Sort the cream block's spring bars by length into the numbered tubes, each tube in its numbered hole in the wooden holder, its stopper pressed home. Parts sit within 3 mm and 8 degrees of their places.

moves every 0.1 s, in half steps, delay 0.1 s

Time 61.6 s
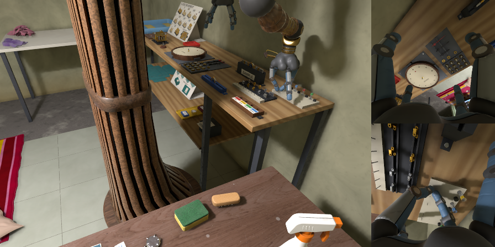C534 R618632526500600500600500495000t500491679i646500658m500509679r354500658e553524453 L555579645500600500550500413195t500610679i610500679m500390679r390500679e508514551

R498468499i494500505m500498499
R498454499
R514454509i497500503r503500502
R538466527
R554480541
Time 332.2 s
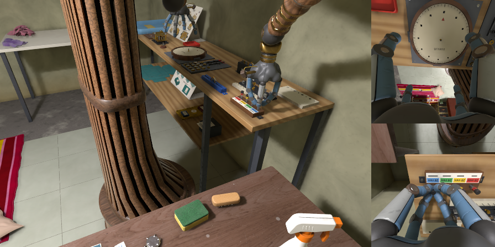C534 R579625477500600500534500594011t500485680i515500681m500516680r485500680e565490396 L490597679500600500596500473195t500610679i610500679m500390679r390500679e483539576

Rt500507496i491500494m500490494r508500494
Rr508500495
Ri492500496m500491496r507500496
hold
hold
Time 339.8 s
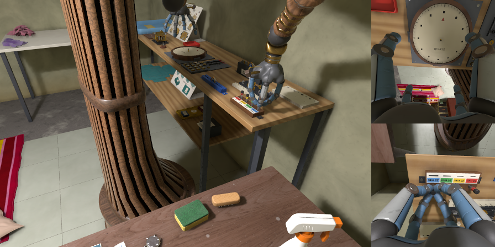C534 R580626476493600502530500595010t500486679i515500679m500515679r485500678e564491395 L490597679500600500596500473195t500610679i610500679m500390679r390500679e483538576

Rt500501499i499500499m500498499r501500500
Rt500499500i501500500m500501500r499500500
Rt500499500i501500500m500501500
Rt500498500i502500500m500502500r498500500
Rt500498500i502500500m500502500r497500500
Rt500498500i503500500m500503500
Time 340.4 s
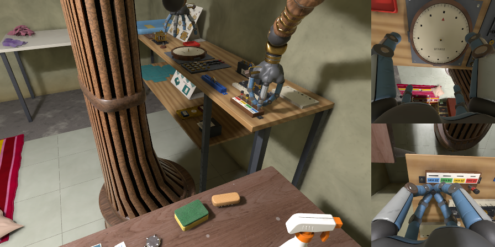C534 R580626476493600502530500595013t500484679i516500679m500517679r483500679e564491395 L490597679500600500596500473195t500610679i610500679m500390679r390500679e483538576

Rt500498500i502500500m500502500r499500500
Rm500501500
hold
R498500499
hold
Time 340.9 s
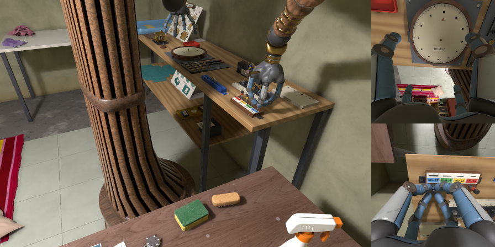C534 R580626476493600502530500595018t500481679i519500679m500519679r481500679e564491395 L490597679500600500596500473195t500610679i610500679m500390679r390500679e483538576

R496498500
hold
hold
hold
R496498500
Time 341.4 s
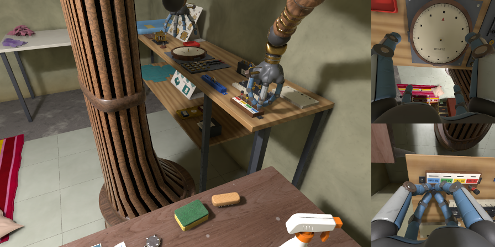C534 R580626476493600502530500595018t500481679i519500679m500519679r481500679e564491395 L490597679500600500596500473195t500610679i610500679m500390679r390500679e483538576

hold
R495498502
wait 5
R496498500t500499500i501500500m500501500r499500501
Rt500498500i502500500m500502500r498500501
R497494501r498500500
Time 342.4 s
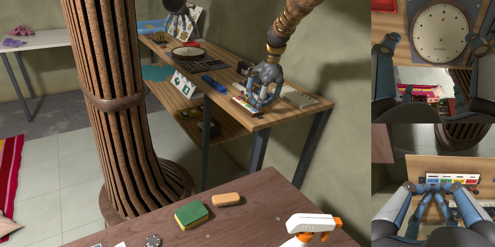C534 R579626476493600502530500595018t500481679i519500679m500519679r481500679e564491395 L490597679500600500596500473195t500610679i610500679m500390679r390500679e483538576

R497488501
R497480501
R497472501
R496466500
R486472502
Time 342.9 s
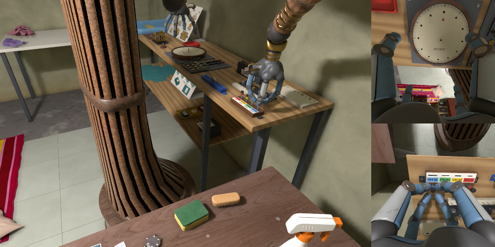C534 R579622476493600502530500595022t500479679i521500679m500521679r479500679e564489394 L490597679500600500596500473195t500610679i610500679m500390679r390500679e483538576

R470480508499502497500
R447480510498502495500
R426474516498502495500
R417472516498504495500
R419472517498504495500
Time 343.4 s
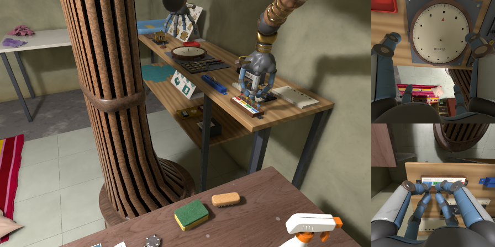C534 R569615478496600501532500595022t500479679i521500679m500521679r479500679e560489390 L490597679500600500596500473195t500610679i610500679m500390679r390500679e483538576

R434478513498502495500
R456484510497502496500
R477492507
hold
hold
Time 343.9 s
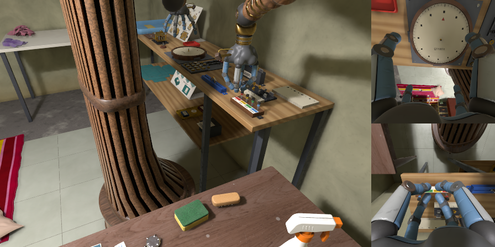C534 R555610482500600500534500594022t500479679i521500679m500521679r479500679e555493389 L490597679500600500596500473195t500610679i610500679m500390679r390500679e483538576

hold
R496498500t500498500i502500500m500502500r498500500
Rt500493500i507500500m500507500r493500500
Rt500487500i513500500m500512500r487500500
Rt500484500i516500500m500516500r483500500
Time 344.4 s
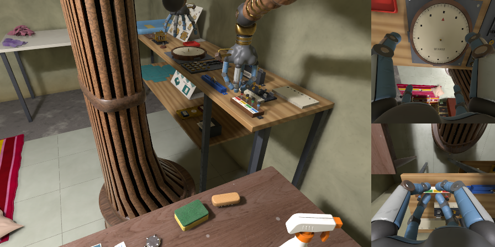C534 R554610482500600500534500594026t500477679i523500679m500523679r477500679e555493389 L490597679500600500596500473195t500610679i610500679m500390679r390500679e483538576

Rt500483499i518500500m500518500r482500500
Rt500483499i519500500m500519500r482500500
Rt500483500i519500500m500519500r481500500
Rt500483500i519500500m500519500r481500500
Rt500483500i518500500m500519500r481500500
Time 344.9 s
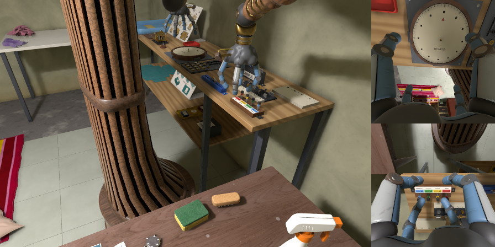C534 R555610482500600500534500594079t500450679i549500679m500548679r451500679e555493389 L490597679500600500596500473195t500610679i610500679m500390679r390500679e483538576

Rt500482500i518500500m500519500r482500500
Rt500482500i518500500m500518500r482500500
Rt500482500i519500500m500518500r482500500
Rt500483500i519500500m500518500r482500500
Rt500483500i518500500m500518500r482500500
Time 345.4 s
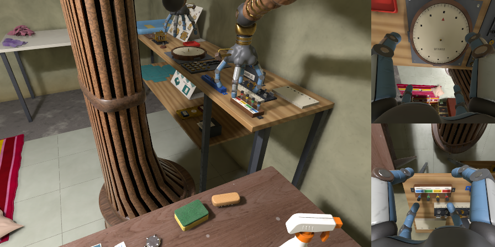C534 R554610482500600500534500594136t500422679i577500679m500577679r423500679e555493389 L490597679500600500596500473195t500610679i610500679m500390679r390500679e483538576

Rt500483500i518500500m500518500r482500500
Rt500483500i518500500m500518500r482500500
Rt500487500i515500499m500516499r484500499
Rt500492500
Rt500496500r496500500
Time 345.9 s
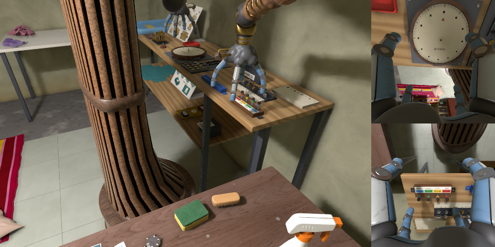C534 R554610482500600500534500594192t500394679i606500679m500606679r394500679e555493389 L490597679500600500596500473195t500610679i610500679m500390679r390500679e483538576

hold
hold
R491482496
R486464493
R477444492
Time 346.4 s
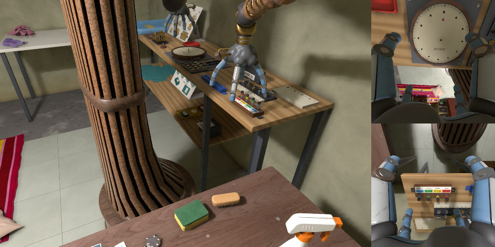C534 R554609481500600500534500594195t500390679i609500679m500610679r390500679e555492388 L490597679500600500596500473195t500610679i610500679m500390679r390500679e483538576

R474432490
R476442491
R483460494
R489480499
R497492501
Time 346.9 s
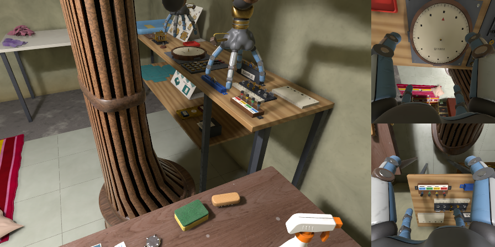C534 R549595479500600500534500594195t500390679i609500679m500610679r390500679e554485383 L490597679500600500596500473195t500610679i610500679m500390679r390500679e483538576

hold
hold
R496500500
hold
hold
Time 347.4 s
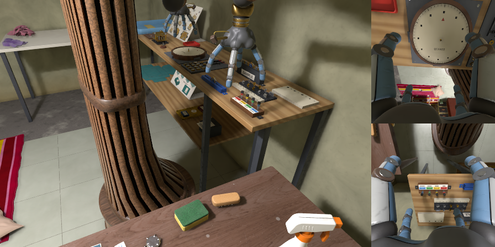C534 R549594479500600500534500594195t500390679i609500679m500610679r390500679e554484383 L490597679500600500596500473195t500610679i610500679m500390679r390500679e483538576

hold
hold
hold
hold
hold
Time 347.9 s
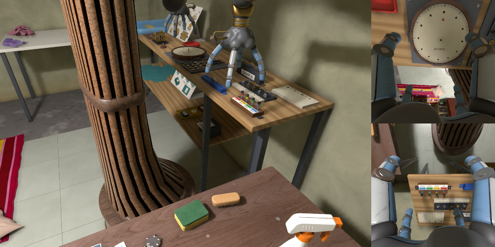C534 R549594479500600500534500594195t500390679i609500679m500610679r390500679e554484383 L490597679500600500596500473195t500610679i610500679m500390679r390500679e483538576

hold
hold
hold
hold
hold
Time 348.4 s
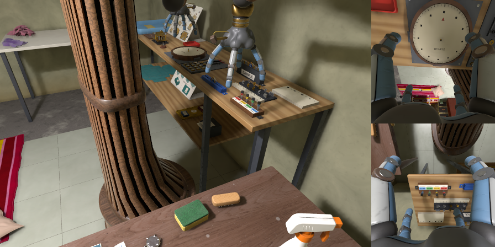C534 R549594479500600500534500594195t500390679i609500679m500610679r390500679e554484383 L490597679500600500596500473195t500610679i610500679m500390679r390500679e483538576

done
